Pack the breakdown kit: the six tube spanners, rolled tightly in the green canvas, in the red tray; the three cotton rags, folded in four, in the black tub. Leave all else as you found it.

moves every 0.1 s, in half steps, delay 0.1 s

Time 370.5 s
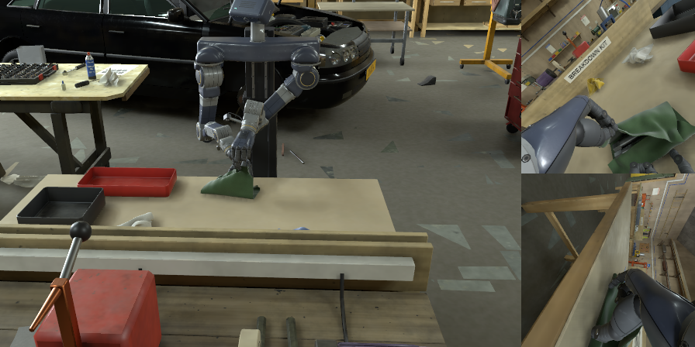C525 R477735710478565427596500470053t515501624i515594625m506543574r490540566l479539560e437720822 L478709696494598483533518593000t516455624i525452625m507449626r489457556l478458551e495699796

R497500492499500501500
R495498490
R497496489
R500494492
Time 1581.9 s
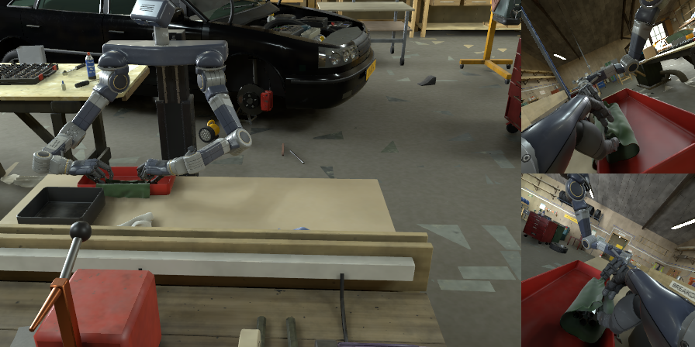C525 R349722698558580517581442495028t515525624i524568625m507569625r490540566l479539560e298700762 L389722700449581530584554495027t515475624i524432625m506432625r490460566l479461560e477703744

R496498513487508493500 L503494511489494500500
R496498513487510496500 L503496514486492501500
R498498514488510495500 L502496515486490501500
R501498514488508495500 L502496515486490501500e511514529
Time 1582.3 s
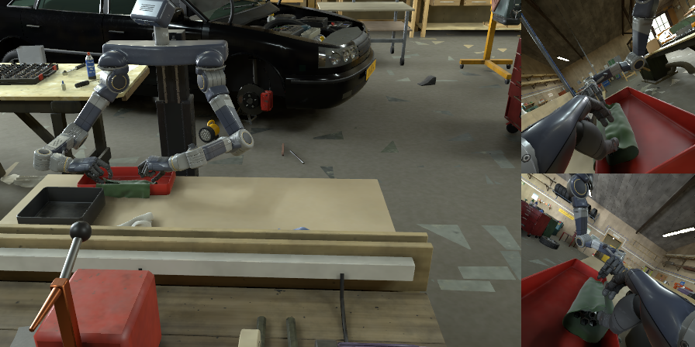C525 R348722700562578506579438495028t515525624i524568625m507569625r490540566l479539560e299705770 L390721702448583519584554495027t515475624i524432625m506432625r490460566l479461560e478707751

R501498514487508496500 L502500513486492501500
R499500513489510498500 L500504511489494500500
R500500511489510498500 L500506511490494499500
R503500511490508499500 L500506508490494499500
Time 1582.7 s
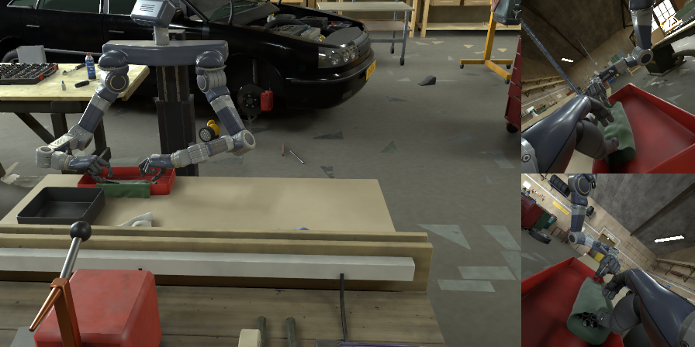C525 R348722702564577493577436495028t515525624i524568625m507569625r490540566l479539560e302709777 L390722704447585507584553495027t515475624i524432625m506432625r490460566l479461560e480710757

R502500510492506500500 L502504507492494500500
R502500507494504500500 L502502504494496500500
L501500501
hold
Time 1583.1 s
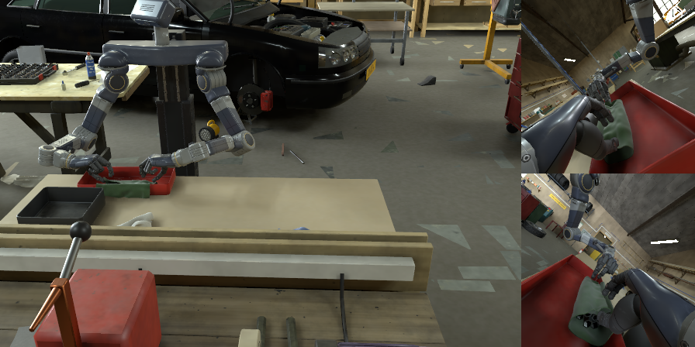C525 R348722703563576488577436495028t515525624i524568625m507569625r490540566l479539560e304711780 L390723704447585503585553495027t515475624i524432625m506432625r490460566l479461560e479711760

hold
hold
hold
hold
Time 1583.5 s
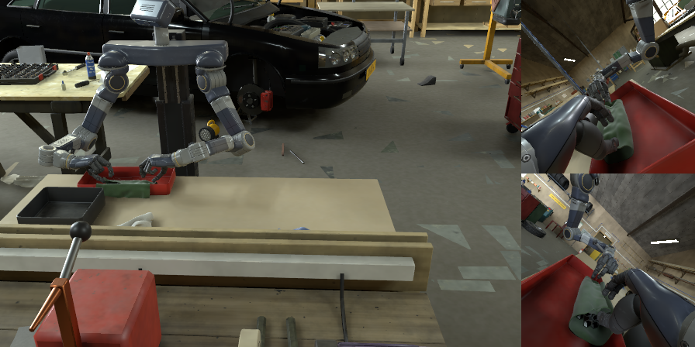C525 R348722703563576489577436495028t515525624i524568625m507569625r490540566l479539560e304711780 L390723704447585503585553495027t515475624i524432625m506432625r490460566l479461560e479711760

hold
hold
hold
hold
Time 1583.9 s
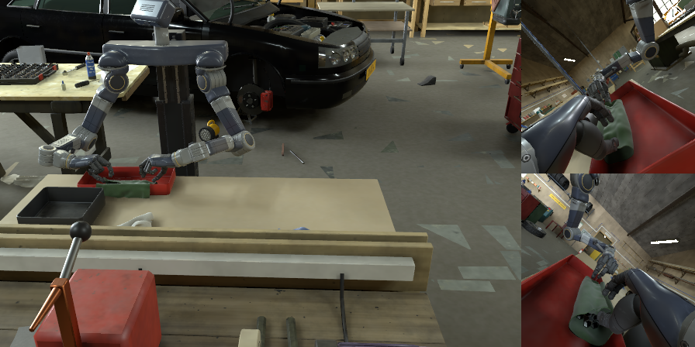C525 R348722702563576489577436495028t515525624i524568625m507569625r490540566l479539560e304711780 L390723704447585503585553495027t515475624i524432625m506432625r490460566l479461560e479711760

hold
hold
hold
hold
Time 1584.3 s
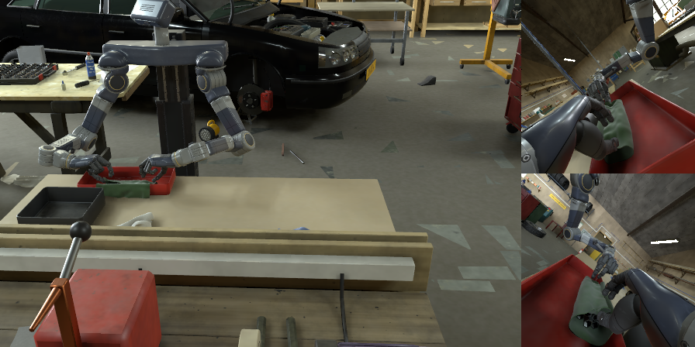C525 R348722702563577489577436495028t515525624i524568625m507569625r490540566l479539560e304711780 L390723704447585503585553495027t515475624i524432625m506432625r490460566l479461560e479711760

hold
hold
hold
hold
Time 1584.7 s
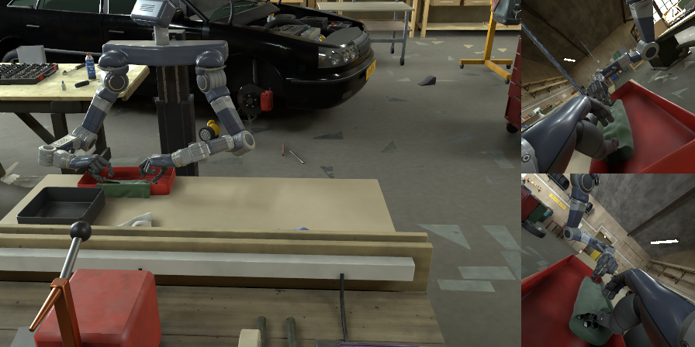C525 R348722702563577489577436495028t515525624i524568625m507569625r490540566l479539560e304711780 L390723704447585503585553495027t515475624i524432625m506432625r490460566l479461560e479711760

hold
hold
hold
hold
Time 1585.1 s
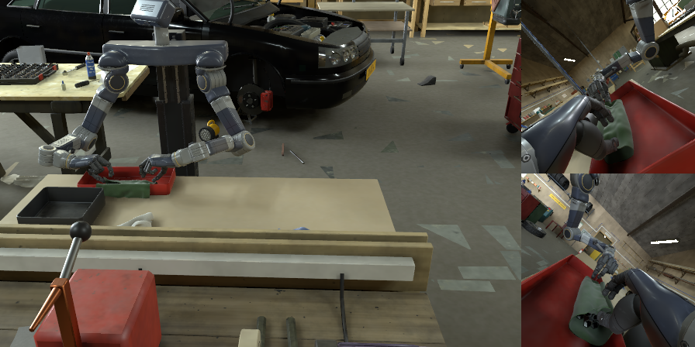C525 R348722702563577489577436495028t515525624i524568625m507569625r490540566l479539560e304711780 L390723704447585503585553495027t515475624i524432625m506432625r490460566l479461560e479711760

hold
hold
hold
hold
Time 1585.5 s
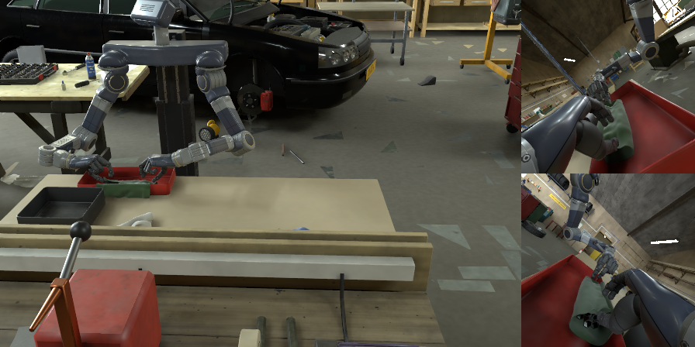C525 R348722702563577489577436495028t515525624i524568625m507569625r490540566l479539560e304711780 L390723704447585503585553495027t515475624i524432625m506432625r490460566l479461560e479711760

hold
hold
hold
hold
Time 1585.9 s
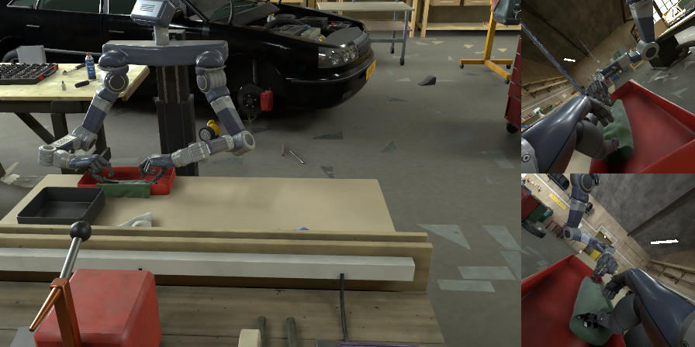C525 R348722702563577489577436495028t515525624i524568625m507569625r490540566l479539560e304711780 L390723704447585503585553495027t515475624i524432625m506432625r490460566l479461560e479711760

hold
hold
hold
hold
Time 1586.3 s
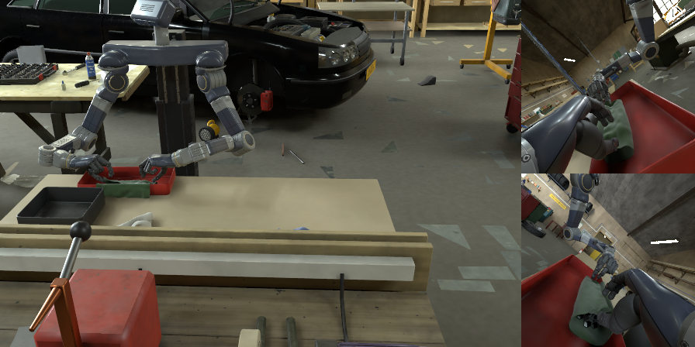C525 R348722702563577489577436495028t515525624i524568625m507569625r490540566l479539560e304711780 L390723704447585503585553495027t515475624i524432625m506432625r490460566l479461560e479711760

hold
hold
hold
hold
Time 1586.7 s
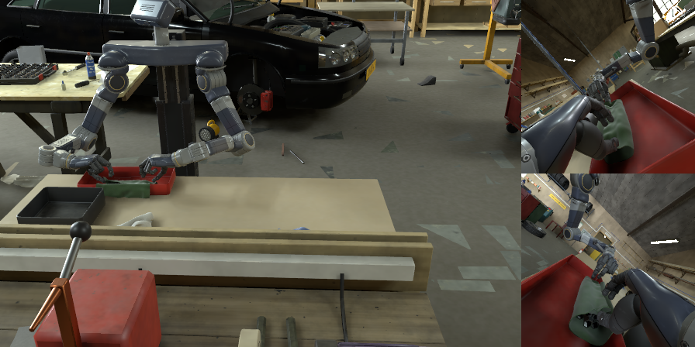C525 R348722702563577489577436495028t515525624i524568625m507569625r490540566l479539560e304711780 L390723704447585503585553495027t515475624i524432625m506432625r490460566l479461560e479711760

hold
hold
hold
hold
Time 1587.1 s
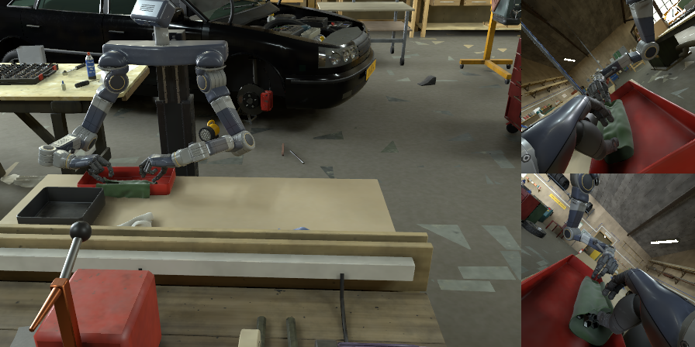C525 R348722702563577489577436495028t515525624i524568625m507569625r490540566l479539560e304711780 L390723704447585503585553495027t515475624i524432625m506432625r490460566l479461560e479711760

hold
hold
hold
hold
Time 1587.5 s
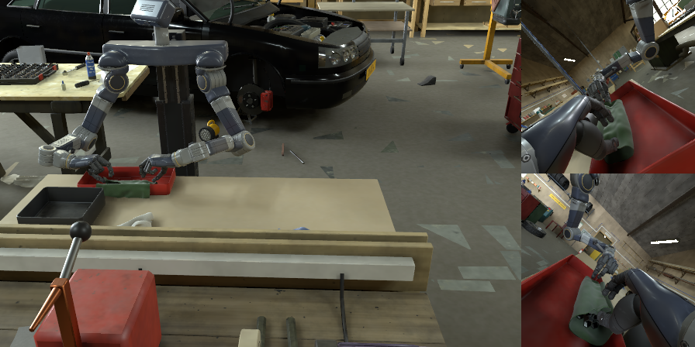C525 R348722702563577489577436495028t515525624i524568625m507569625r490540566l479539560e304711780 L390723704447585503585553495027t515475624i524432625m506432625r490460566l479461560e479711760

hold
hold
hold
hold
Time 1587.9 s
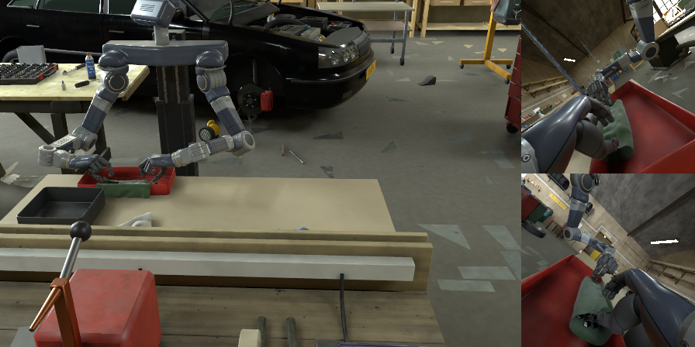C525 R348722702563577489577436495028t515525624i524568625m507569625r490540566l479539560e304711780 L390723704447585503585553495027t515475624i524432625m506432625r490460566l479461560e479711760

hold
hold
hold
hold
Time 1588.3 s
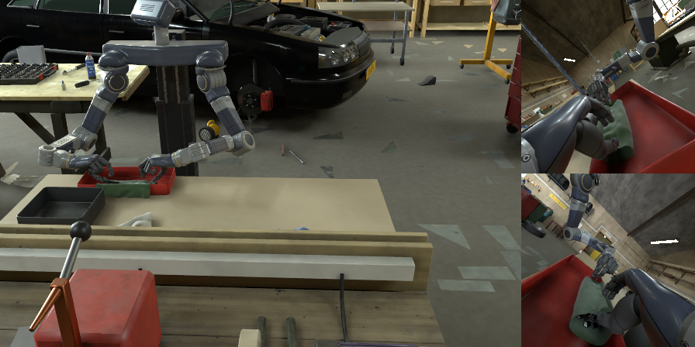C525 R348722702563576489577436495028t515525624i524568625m507569625r490540566l479539560e304711780 L390723704447585503585553495027t515475624i524432625m506432625r490460566l479461560e479711760

hold
hold
R501498501499502499500 L499494507496498499500t500495500i500503500m500504500
L495488514494498497500i500510500m500510500
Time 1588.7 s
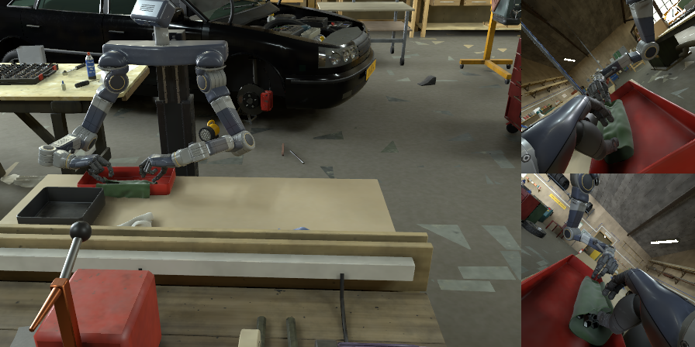C525 R348722702564576488576436495028t515525624i524568625m507569625r490540566l479539560e304711780 L390723704447585502585553495026t515474624i524432625m506433625r490460566l479461560e479712761

R499500501 L494486521491496495500t500495500i500510500m500507500
R499500501497500500500 L491486524491494495500t500495500i500505500m500505500
R500500500 L487490526490494496500t500495500i500502500m500502500
L486498527491496498500t500498500m500499500
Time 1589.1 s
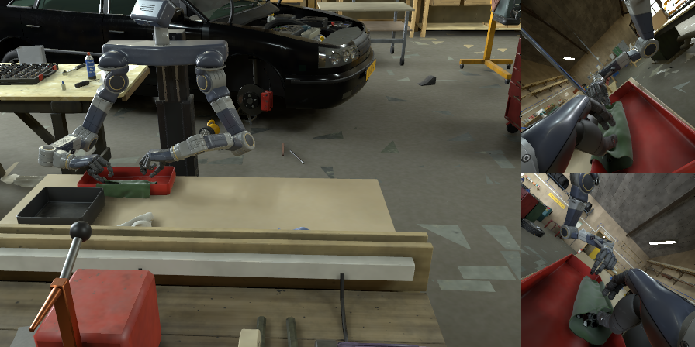C525 R348722702564576487576435496028t515525624i524568625m507569625r490540566l479539560e304711781 L387720709450587495587549495011t515467625i524441625m506441625r490460566l479461560e479713765

L484502526491496498500t501494498i499504499m500503499r500500499l500500499e494508521
L484504526491498498500t500499500i500501500m501500500r499500500l500499500
R500500500 L484506526494498497500t500494498i500503499m500503499r500500499l500500499
L484508526494496497500t501489496i499504498m499505498r500500497l500500497
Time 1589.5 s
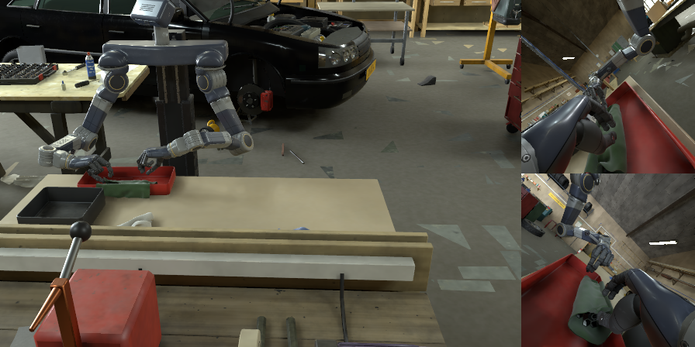C525 R348722702564576487576435496028t515525624i524568625m507569625r490540566l479539560e304711780 L384721714452587488588547494005t515463624i523443625m507442625r490460566l479461559e477716770

L485514522494496497500t500501501i500499501m500500501r500500501l500500501
L488518516494498497500i501497501r500500501l500500501
R501500501 L491522513496498496500i501497501r500500502
L493526510497498494500m500499500
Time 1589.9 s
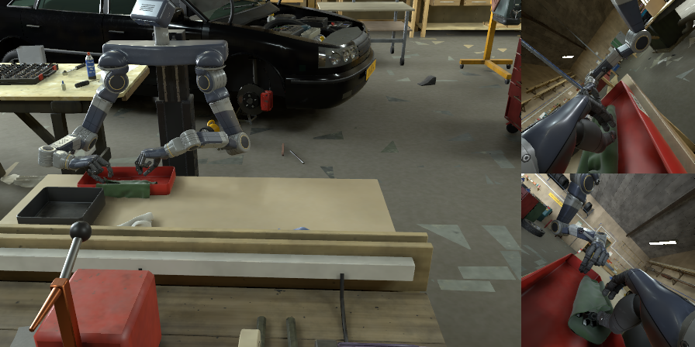C525 R348722702564576487576435496028t515525624i524568625m507569625r490540566l479539560e304711780 L381725717455588484589545494006t515463624i524443625m507442626r490460566l478461559e473718776

L493524507497500494500t500501500
L495522506497500497500
L497516506497498497500
L499512504
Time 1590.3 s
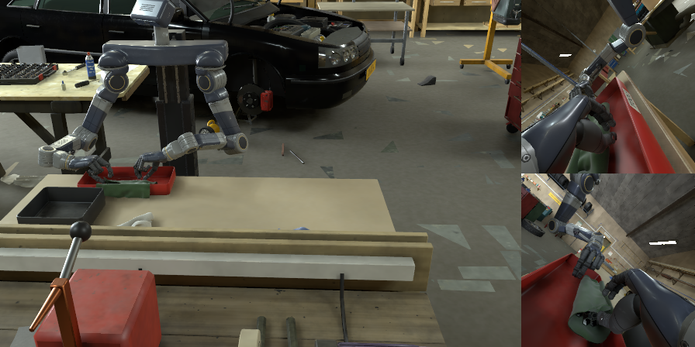C525 R348722702564576487576435496028t515525624i524568625m507569625r490540566l479539560e304711780 L380730718458589482590542494007t515464624i524442625m506442625r490460566l478461559e471719779

hold
hold
hold
Rt500502500i500498500m500498500
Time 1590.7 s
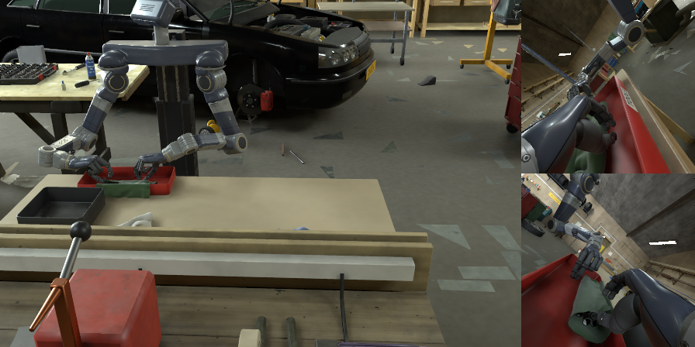C525 R348722702564576487576435496028t515525624i524568625m507569625r490540566l479539560e304711780 L379731718458589481591542494007t515464624i524442625m506442625r490460566l478461559e471720779

Rt500505500i500495500m500496500
Rm500496500
Rt500504500i500495500m500496500
Rt500504500i500495500m500496500
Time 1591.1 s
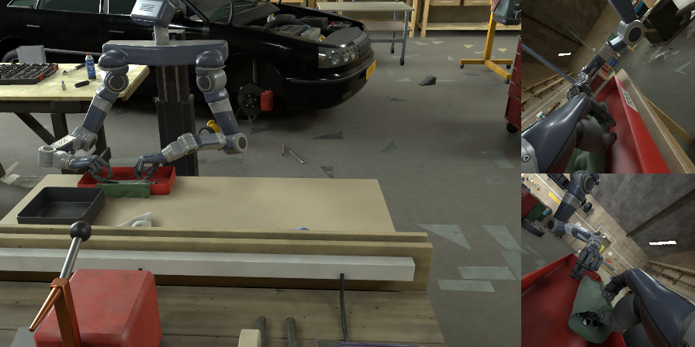C525 R348722702564576487576435496019t515530624i524563625m507564625r490540566l479539560e304711780 L379731718458589481591542494007t515464624i524442625m506442625r490460566l478461559e471720779

Rt500504500i500495500m500496500
Rt500504500i500495500m500496500
Rt500504500i500495500m500496500
Rt500504500i500495500m500496500
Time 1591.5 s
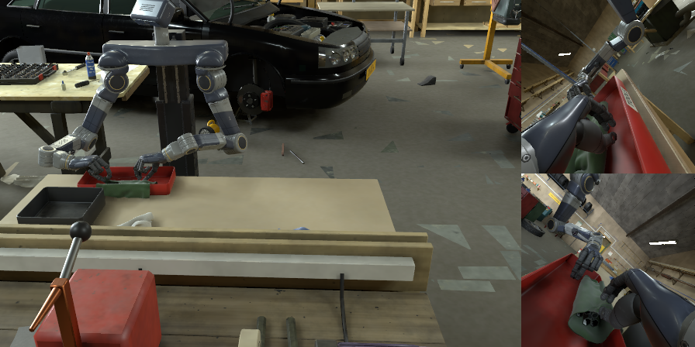C525 R348722702564576487576435496008t515535624i524557626m507559625r490540566l479539560e304711780 L379731718458589481591542494007t515464624i524442625m506442625r490460566l478461559e471720779

Rt500504500i500494500m500495500
Rt500504500i500494500m500495500
Rt500504500i500494499m500495500
Rt500505500i500495498m500495500
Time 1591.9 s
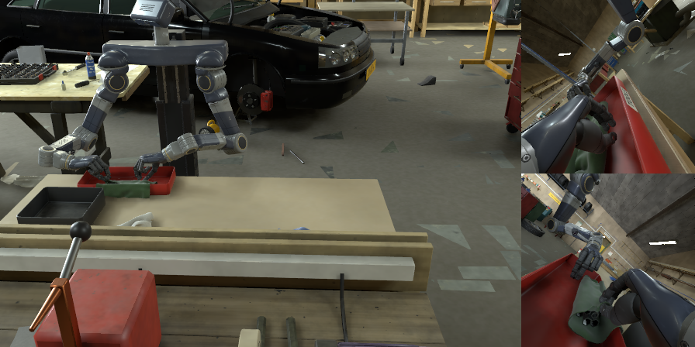C525 R348722702564576487576435496000t515538625i524551626m507554625r490540566l479539560e304711780 L379731718458589481591542494007t515464624i524442625m506442625r490460566l478461559e471720779

Rt500506500m500495500
Rt500508499m500494500
Rt501510497i498496499m499495498r500500499
Rt502521492i496491497m498490494r500500497l501501498
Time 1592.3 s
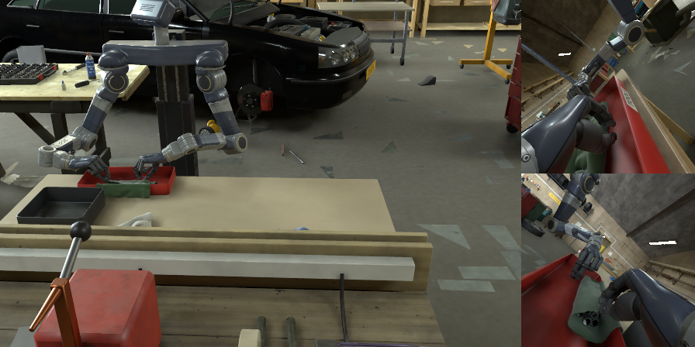C525 R348722702564576487576435496000t515539626i525550625m507551627r490540566l479539560e304711780 L379731718458589481591542495007t515464624i524442625m506442625r490460566l478461559e471720779

Rt503530486i495486494m498486491
Rr500500497l501500497
Rr500500497l500500498
Ri494490496r500500497l500500498
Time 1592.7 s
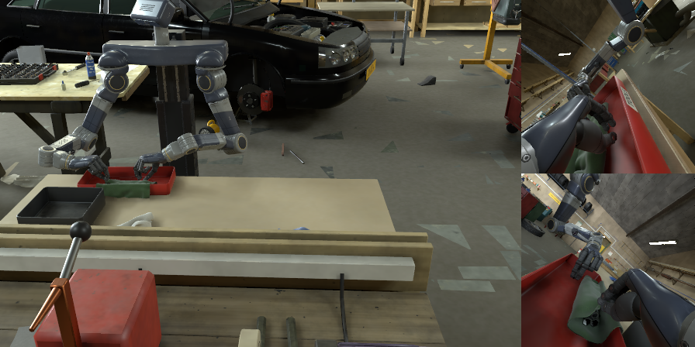C525 R348722702564576487576435496000t514543624i526546624m505550625r490540562l479539556e304711780 L379731718458589481591542494007t515464624i524442625m506442625r490460566l478461559e471720779

Rr500500497l500500498
Rr500500497l501501498
Rl501501498
Rr500501497l500501498
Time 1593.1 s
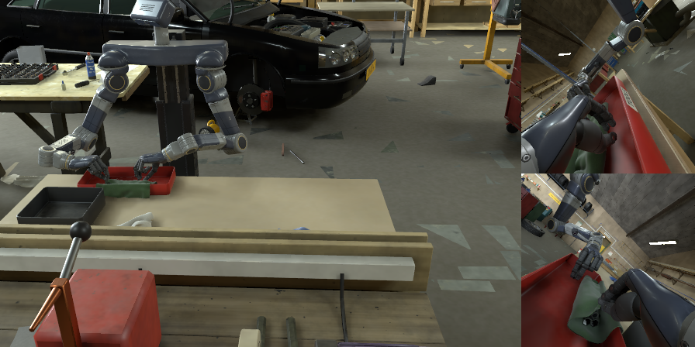C525 R348722702564576487576435496000t514543624i525547625m504550625r490540559l479540554e304711780 L379731718458589481591542494007t515464624i524442625m506442625r490460566l478461559e471720779

Rl500500498
Rl500501498
Rr499501499l500501499
hold
